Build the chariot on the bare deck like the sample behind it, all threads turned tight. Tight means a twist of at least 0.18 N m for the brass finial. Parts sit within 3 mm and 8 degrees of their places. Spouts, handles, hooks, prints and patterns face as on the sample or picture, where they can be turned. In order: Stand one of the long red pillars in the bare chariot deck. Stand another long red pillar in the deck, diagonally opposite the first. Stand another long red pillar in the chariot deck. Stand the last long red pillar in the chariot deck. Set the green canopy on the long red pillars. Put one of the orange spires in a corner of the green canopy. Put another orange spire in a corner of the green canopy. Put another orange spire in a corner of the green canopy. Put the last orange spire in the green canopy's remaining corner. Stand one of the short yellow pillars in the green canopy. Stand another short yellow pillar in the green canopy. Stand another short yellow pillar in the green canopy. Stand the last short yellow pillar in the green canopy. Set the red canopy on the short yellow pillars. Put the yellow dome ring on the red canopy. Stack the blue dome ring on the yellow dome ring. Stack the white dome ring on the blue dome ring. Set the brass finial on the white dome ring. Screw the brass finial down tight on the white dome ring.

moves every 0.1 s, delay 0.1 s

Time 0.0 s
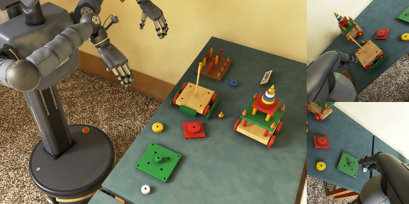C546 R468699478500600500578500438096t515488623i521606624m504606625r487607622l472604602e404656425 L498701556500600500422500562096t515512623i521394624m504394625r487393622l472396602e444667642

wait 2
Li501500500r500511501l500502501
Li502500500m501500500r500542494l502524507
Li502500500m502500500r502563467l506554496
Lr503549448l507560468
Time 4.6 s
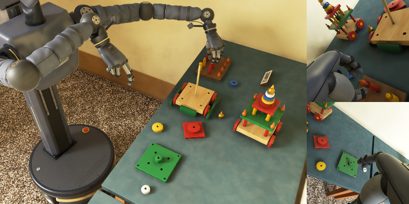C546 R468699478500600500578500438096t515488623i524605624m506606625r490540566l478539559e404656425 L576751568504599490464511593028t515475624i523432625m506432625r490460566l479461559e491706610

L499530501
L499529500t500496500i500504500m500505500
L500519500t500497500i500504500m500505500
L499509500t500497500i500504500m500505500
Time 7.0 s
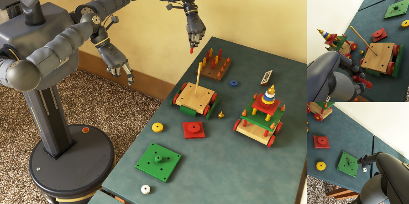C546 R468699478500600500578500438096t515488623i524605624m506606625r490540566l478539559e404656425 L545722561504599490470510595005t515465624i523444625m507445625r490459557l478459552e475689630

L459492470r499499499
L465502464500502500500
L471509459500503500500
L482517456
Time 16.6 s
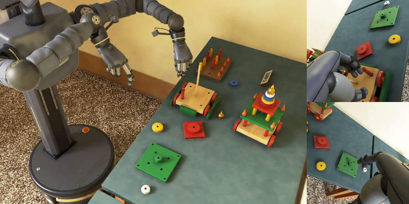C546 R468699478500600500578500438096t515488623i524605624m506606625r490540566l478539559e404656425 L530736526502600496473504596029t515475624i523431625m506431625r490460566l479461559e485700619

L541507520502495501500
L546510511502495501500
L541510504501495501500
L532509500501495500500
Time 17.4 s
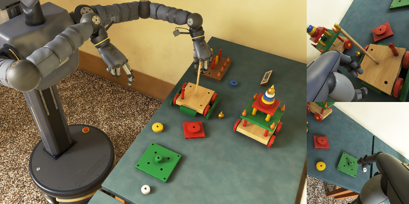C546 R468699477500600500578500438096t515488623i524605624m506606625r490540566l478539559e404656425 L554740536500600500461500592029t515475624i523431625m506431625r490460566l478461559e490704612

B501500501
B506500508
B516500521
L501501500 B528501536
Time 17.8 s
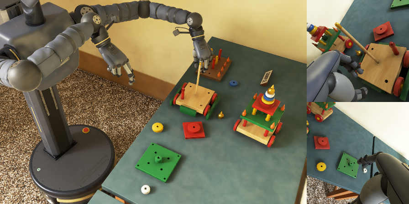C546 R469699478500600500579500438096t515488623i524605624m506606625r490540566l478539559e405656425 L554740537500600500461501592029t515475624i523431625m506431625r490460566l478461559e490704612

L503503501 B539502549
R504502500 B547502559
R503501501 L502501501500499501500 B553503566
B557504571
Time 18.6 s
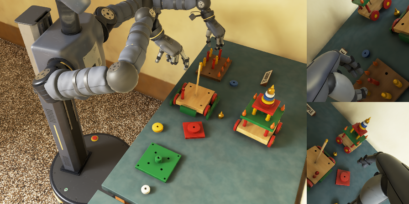C546 R522699498500600500596500473096t515488623i524605624m506606625r490540566l478539559e477656424 L579740585500600500429500570029t515475624i523431625m506431625r490460566l478461559e490704629

B536502545
L498498500e499496501 B526501532
L498498499 B515501517
R497499498
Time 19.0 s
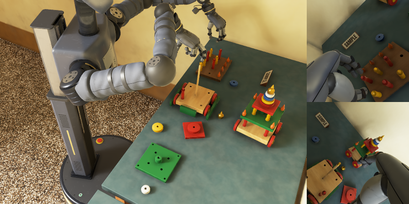C546 R537700509500600500599500485096t515488623i524605624m506606625r490540566l478539559e505656431 L583741602500600500421500561029t515475624i523431625m506431625r490460566l478461559e488704636

R497499497 L498498497
hold
hold
hold
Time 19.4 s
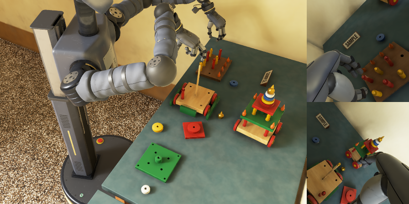C546 R537699508500600500599500485096t515488623i524605624m506606625r490540566l478539559e507656431 L582740602500600500420500561029t515475624i523431625m506431625r490460566l478461559e489703636

hold
hold
hold
R499488500t500507501i500489501m500493500 L498506488499507498500 B500500500
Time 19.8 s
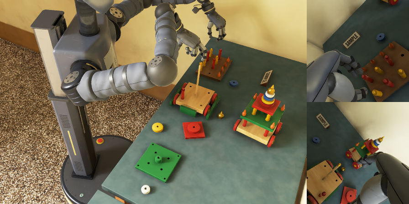C546 R537699508500600500599500485096t515488623i524605624m506606625r490540566l478539559e507656431 L582740602500600500420500561029t515475624i523431625m506431625r490460566l478461559e489703636

R500478500t500512501i500485501m500488500e492485501 L497513475497513497500
R500483500t500513501i500487500m500488500e492486501 L496518466497515497500
Rt500512500i500489500m500488500 L496519463497516497500
Rt500513500i500488500m500488500 L496518465496516497500
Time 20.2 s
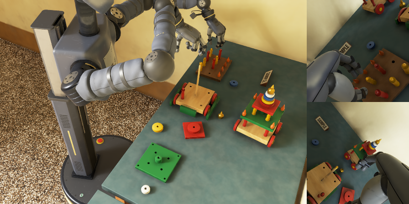C546 R537693509500600500599500485076t515501624i524590625m506594625r490540566l478539559e505652431 L581746591504600496433505574029t515475624i523431625m506431625r490460566l478461559e490706635

Rt500512500i500495500m500488500 L498514473496514497500
R500500500t500505500i500495500m500495500 L499507485497509498500
Rt500503500m500495500 L499502496
Rt500502500i500498500m500498500
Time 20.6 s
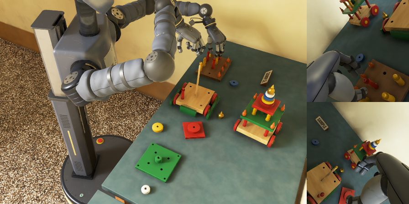C546 R537693508500600500599500485053t515513624i524580625m506582625r490540566l478539559e505651431 L581751581506599491447511584029t515475624i523431625m506431625r490460566l478461559e493711632

Rt501516498i499493499m500491498r500501498l501500498
Rt500503500i500498500m500498500r500501500l501500500 L500500499
Rt500498500i500501500m500501500r500500501 L502502495
Rl500500501 L503506492
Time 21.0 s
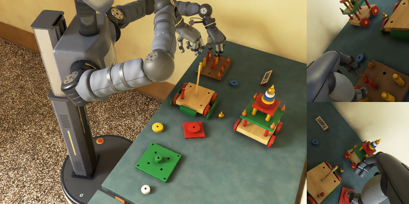C546 R537693508500600500599500485038t516522624i523575625m506575624r490541565l479539558e505651431 L580751581506599491447511584029t515475624i523431625m506431625r490460566l478461559e493711632

L502516495
L501525498
L500525500
L500518500
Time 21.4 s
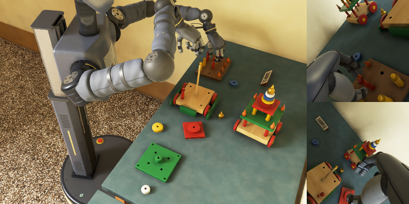C546 R537693508500600500599500485048t515516624i523578625m506579625r490540566l479539559e505651431 L581758579506599491447511584029t515475624i523431625m506431625r490460566l478461559e494714631

L500509500
hold
L499500500
hold
Lt500495500i500504500m500504500
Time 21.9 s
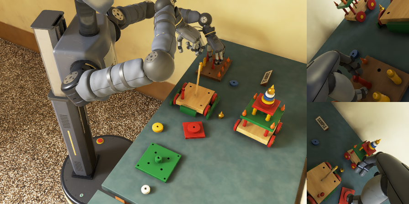C546 R537693508500600500599500485048t515516624i523578625m506579625r490540566l479539559e505651431 L581763579506599491447511584029t515475624i523431625m506431625r490460566l478461559e494715631

Li500505500m500505500
Lt500495500i500505500m500505500
Lt500495500i500505500m500505500
Lt500496500i500505500m500505500
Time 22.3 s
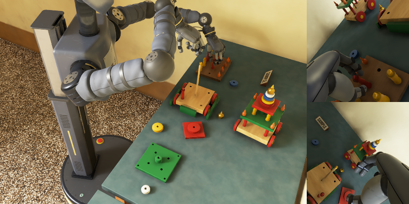C546 R537693508500600500599500485048t515516624i523578625m506579625r490540566l479539559e505651431 L581763579506599491447511584018t515470624i523437625m506437625r490460566l478461559e493715631

Lt500495500i500505500m500505500
Lt500495500i500505500m500505500
Lt500498499i500502499m500501499
Lt500494498i500503499m500503499r500500498l501500499
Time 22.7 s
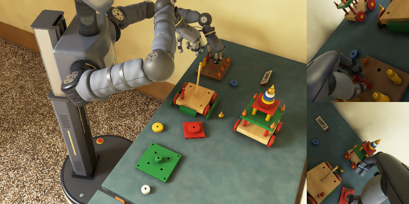C546 R537693508500600500599500485048t515516624i523578625m506579625r490540566l479539559e505651431 L581762579506599491447511584008t515465625i523442626m506442626r490460566l478461559e493715631

Lt501489496i499504498m500504498r500500497l501500497
Li499505499m500505498r500500497
Lr500500497l501500497
Li499505498m500505498r500500497
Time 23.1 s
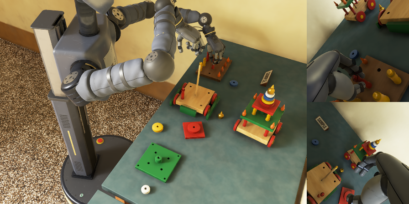C546 R537693508500600500599500485048t515516624i523578625m506579625r490540566l479539559e505651431 L581762579506599491447511584005t516463624i523443625m506443625r490460563l479460557e493715631

Lr500500497l500500498
Lr500500497l500500498
hold
Lr500499497l500499498
hold
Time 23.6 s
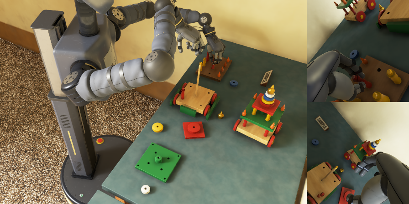C546 R537693508500600500599500485048t515516624i523578625m506579625r490540566l479539559e505651431 L581762579506599491447511584005t516463624i523443625m506443625r490460559l479460553e493715631

hold
L500497500r499499499l500499499
L500493500
L500487500
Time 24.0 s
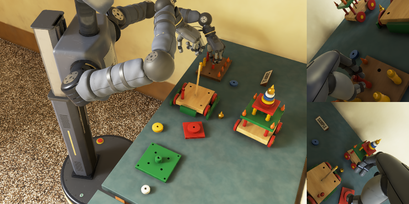C546 R537693508500600500599500485048t515516624i523578625m506579625r490540566l479539559e505651431 L581762579506599491447511584005t516463624i523443625m506443625r490459557l478459552e493715631

L499483497r500498499
L497482485
L494482472e505493499
L491482461
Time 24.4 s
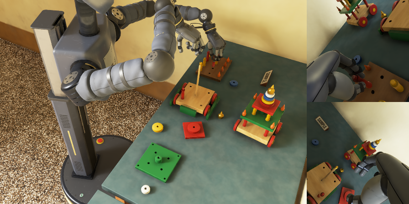C546 R537693509500600500599500485048t515516624i523578625m506579625r490540566l479539559e505651431 L580755575506599491447511584005t516463624i523443625m506443625r490457556l478459551e494713631

L489482455
L489485451
L489487451
L489490451
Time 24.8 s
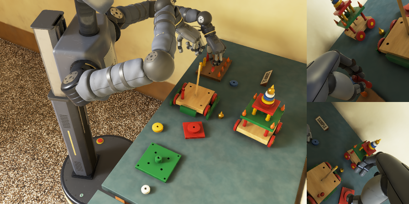C546 R537693508500600500599500485048t515516624i523578625m506579625r490540566l479539559e505651431 L576748555506599491447511584005t516463624i523443625m506443625r490457556l478459551e498713628

L489493450
L489497449
L488501450
L490503457
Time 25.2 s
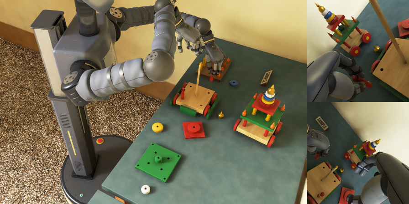C546 R537693508500600500599500485048t515516624i523578625m506579625r490540566l479539559e505651431 L571746533506599491447511584005t516463624i523443625m506443625r490457556l478459551e507716621

L492504466e514504483
L495504481
hold
L500500500
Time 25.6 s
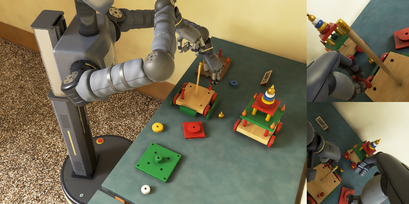C546 R537693508500600500599500485048t515516624i523578625m506579625r490540566l479539559e505651431 L568747521506599491447511584005t516463624i523443625m506443625r490457556l478459551e513718613

hold
L500501500
L497507501501500499500
L495513502501500498500
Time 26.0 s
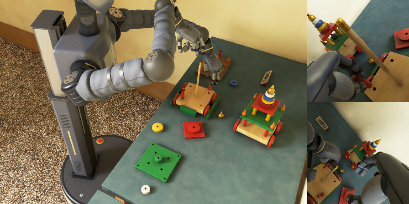C546 R537693508500600500599500485048t515516624i523578625m506579625r490540566l479539559e505651431 L568748521506599491447511584005t516463624i523443625m506443625r490457556l478459551e513718613

L497511502500500498500
L500507501
L502504500
L502505499
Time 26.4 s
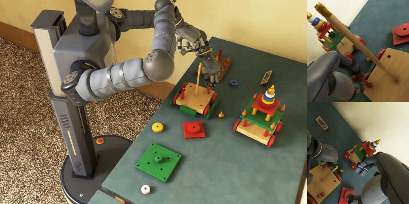C546 R537693509500600500599500485048t515516624i523578625m506579625r490540566l479539559e505651431 L567752522508599491447512584005t516463624i523443625m506443625r490457556l478459551e511720614

L501506499
L499507500
hold
hold
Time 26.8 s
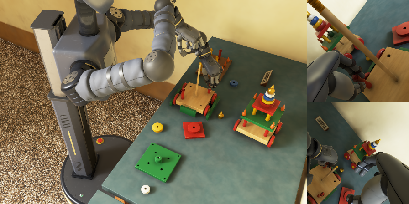C546 R537693508500600500599500485048t515516624i523578625m506579625r490540566l479539559e505651431 L567753522509599491447512584005t516463624i523443625m506443625r490457556l478459551e511721614

hold
L501500500500500500500
Lt500491497m499506497
L500501500
hold
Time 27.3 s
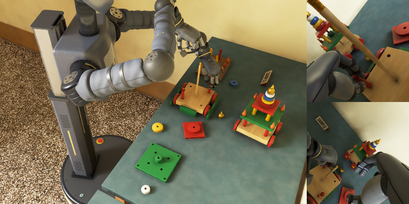C546 R537693508500600500599500485048t515516624i523578625m506579625r490540566l479539559e505651431 L568753522509599491447512584005t516463624i523443625m506443625r490457556l478459551e511721614

hold
L500500500
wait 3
Lt500494498i500503499m500504498
L500502500t500498500i500501500m500501500
L500503500t500501500i500499500m500499500
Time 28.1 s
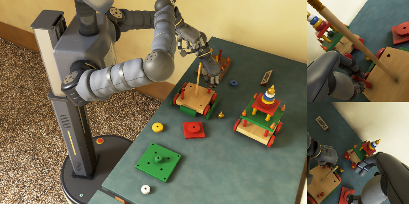C546 R537693508500600500599500485048t515516624i523578625m506579625r490540566l479539559e505651431 L567753522509599491447512584005t515463624i524443625m506443624r490457556l478459551e511721614

L500503501501500501500t500502500i500498500m500498500
Lt500503500i500496500m500497500
L500501500500500500500m500497500
hold
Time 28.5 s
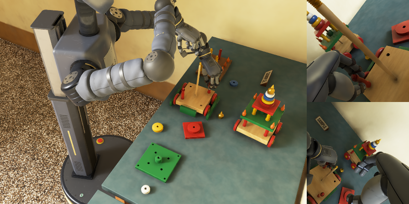C546 R537693508500600500599500485048t515516624i523578625m506579625r490540566l479539559e505651431 L568754522508599492447511584010t515466624i524441625m506441625r490457556l478459551e511721614

Lt500502500i500499500m500498500r500502503l500501502
L500498500t500502500i500498500r500503504l501503503
L500493499501500501500t500502500m501498500r500502506l501502505
L500487498502500503500
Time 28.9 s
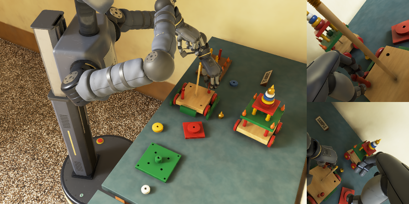C546 R537693508500600500599500485048t515516624i523578625m506579625r490540566l479539559e505651431 L567754522508599491447512584015t515468624i524438625m506438625r490459559l478460553e511721614

L500483498503500503500l500501503
L500484499503500503500r500500502l500500502
L499490499r500500502
Lr500500502l501500501
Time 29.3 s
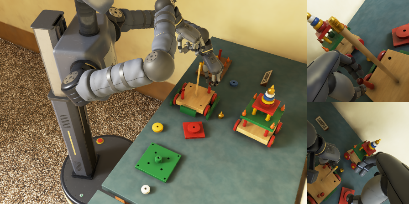C546 R537693508500600500599500485048t515516624i523578625m506579625r490540566l479539559e505651431 L567748522504600495447506584017t515469624i524437625m507437625r490460563l478462558e514718612

Lr500500502l500500501
Ll500500501
L500500500t500497500i500503500m500503500
Li500504500m500504500
Lt500497500i500504500
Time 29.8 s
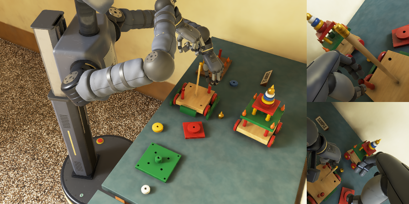C546 R537693508500600500599500485048t515516624i523578625m506579625r490540566l479539559e505651431 L567747521503600495447506584016t515468624i524438625m507437625r490460566l478461559e514717612

Lt500497500i500504500m500504500
Li500503500m500504500
Li500501500m500501500
Lt500498499i499501499
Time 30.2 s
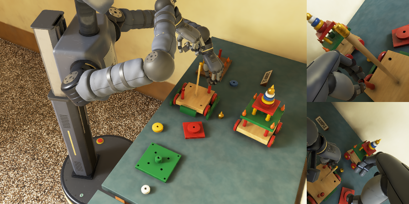C546 R537693508500600500599500485048t515516624i523578625m506579625r490540566l479539559e505651431 L567747521503600495447506584007t515464624i524443625m507442625r490460566l478461559e514717612

Lt501494498i499502499m499502499r500500497l501499498
Lt501493498i499503499m499503499
Lm500504499r500500497l501499497
Lt500496499m500504498r500500497
Lt500496499m500505498l500500498
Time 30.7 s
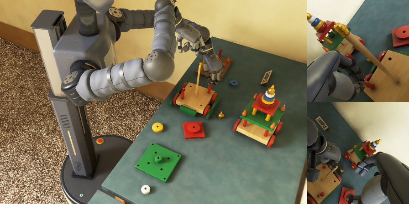C546 R537693508500600500599500485048t515516624i523578625m506579625r490540566l479539559e505651431 L567747521503600495447506584003t516462623i523445624m506442625r490460562l479460556e514717612

L500501500r500500497l500500498
L500504501l500500498
L501507501r500499497l500499498
L501509501t500495499i500502500l500499498
L500512501t500494498m500505497r500499498l500499498
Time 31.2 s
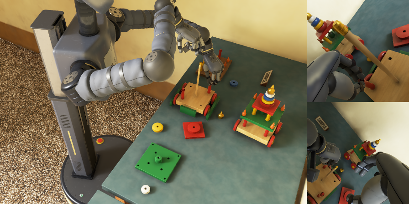C546 R537693508500600500599500485048t515516624i523578625m506579625r490540566l479539559e505651431 L567748522504600495447506584003t516462623i523445624m506442625r490460559l479460554e514718612

L500514501t500493498i500503499m500506497r500499498l500499498
L500515501
L500515501m500505498r499499499
Lr499498499
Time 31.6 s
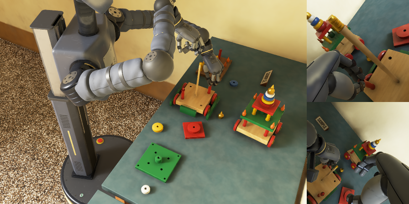C546 R536693508500600500599500485048t515516624i523578625m506579625r490540566l479539559e505651431 L568749522505600494447507584002t516461623i523446624m506442625r490458556l478458551e513719612

hold
hold
L500510501
L500505501
L500503500
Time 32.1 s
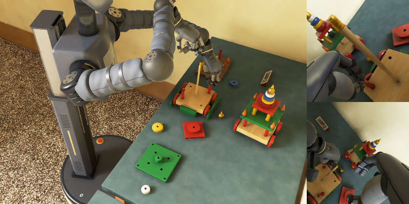C546 R537693508500600500599500485048t515516624i523578625m506579625r490540566l479539559e505651431 L568749522504600495447507584002t516461623i523446624m506442625r490457556l478458551e513719612

L500501500
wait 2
L500500500t500495498m500505498
L500499500t500498500i500501500m500502500
L500498500t500501500i500499500m500499500
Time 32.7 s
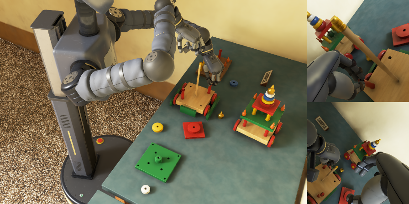C546 R537693508500600500599500485048t515516624i523578625m506579625r490540566l479539559e505651431 L568749522504600495447506584002t516461623i523446624m506441625r490457556l478458551e514718612

L500495500t500502500i500498500m500498500
L500489500t500503500i500496500m500496500
L500484502t500504500i500495500m500495500
L502483516500502500500t500510501i500490501m500493500r500502504l500502504
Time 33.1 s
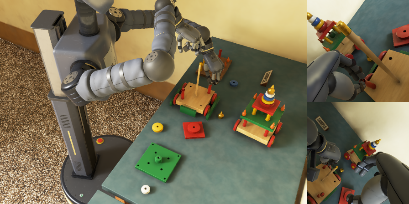C546 R537693508500600500599500485048t515516624i523578625m506579625r490540566l479539559e505651431 L568746522503600495447506584006t516463623i523444624m507439626r490457556l478458551e514717612

L504484533500503500500t500509501i500491501m500494500l500501503
L505490546499503500500t500507501i500493501r500502506l501502505
L505495553499503500500l501500503
L505499555499503499500t500502500r500500504l500500503
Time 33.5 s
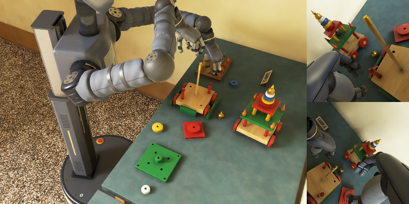C546 R537693508500600500599500485048t515516624i523578625m506579625r490540566l479539559e505651431 L569740534503600495450506586025t515473624i524433625m507432626r490459560l478460555e509713619

L506501554499504499500r500500502l500500502
L506504553499504500500r500500502e477490520
L506507553499503500500r500500502l501500501
L506509554500503500500l501500501
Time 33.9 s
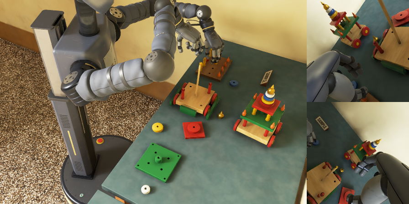C546 R537693508500600500599500485048t515516624i523578625m506579625r490540566l479539559e505651431 L572740558504600493454508589027t515474624i524432626m507431626r490459564l478460558e498710629

L505511553500503500500r500501501
L506512552499503500500l500501501
L506514550499504500500
L505516543500504499500
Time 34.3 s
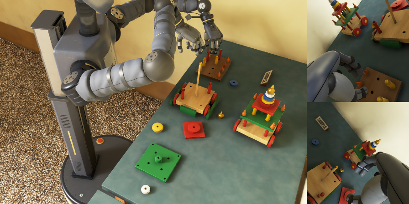C546 R537693508500600500599500485048t515516624i523578625m506579625r490540566l479539559e505652431 L574745581504600491458510590027t515474624i524432626m507431626r490460566l479461559e491708634

L503517534500503499500
L502511519
hold
hold
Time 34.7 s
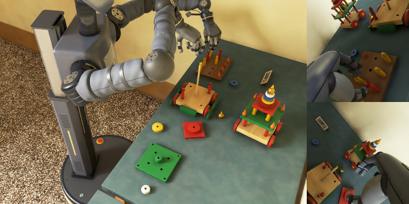C546 R537693509500600500599500485048t515516624i523578625m506579625r490540566l479539559e505652431 L576751596504599490462511592027t515474624i524432626m507431626r490460566l478461560e490709634

hold
hold
L499516500t500496500i500505500m500505500
L499530500t500495500m500506500
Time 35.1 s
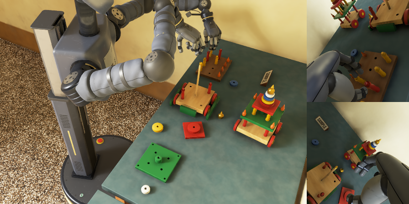C546 R537693508500600500599500485048t515516624i523578625m506579625r490540566l479539559e505652431 L576751596504599490462511592027t515474624i524432626m507431626r490460566l478461560e490709634

L500529499t500495500i500506500m500506500
L500518500t500496500i500506500m500506500e501503499
L500509500t500496500i500506500m500506500e501499500
Lt499496500i500505500m500505500
